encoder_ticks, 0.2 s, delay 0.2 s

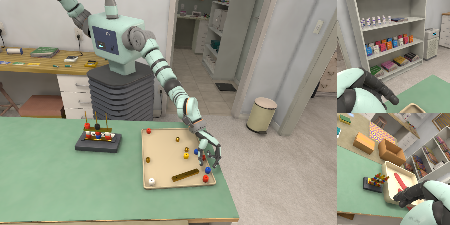R joints 151 47 -85 89 -108 112 -143, 406 4 474, 0 0 -100, 100 0 0, 81, tips 13 -10 103, 18 89 104, 3 90 105. L joints 14 52 38 67 25 -74 113, 394 816 51, 59 27 -76, 41 -91 0, 17, tips 12 -18 105, 12 -60 105, 6 -36 62. Torso joints 238. Base. Camera 882 936 536, -73 -44 -53, -56 82 9
3761,2584,1079,3057,821,3317,426,81,13,-10,103,18,89,104,3,90,105,2211,2635,2486,2812,2330,1205,3331,17,12,-18,105,12,-60,105,6,-36,62,238,0,0,2048

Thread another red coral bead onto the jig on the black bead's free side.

3761,2584,1079,3057,821,3317,426,81,13,-10,103,18,89,104,3,90,105,2221,2637,2478,2795,2323,1216,3330,18,12,-18,105,12,-60,105,6,-36,62,238,0,0,2048
